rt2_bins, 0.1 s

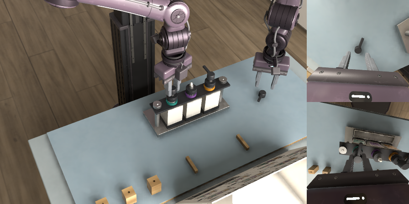R 429 -107 1026, 0 0 -100, -25 97 0, 23. L 468 243 921, 0 0 -100, -64 -76 0, 42. Base. Camera 1178 -545 1933, -60 30 -74, 45 89 -1

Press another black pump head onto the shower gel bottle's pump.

0 128 128 128 128 128 128 227 128 128 120 129 127 126 157 128 128 128
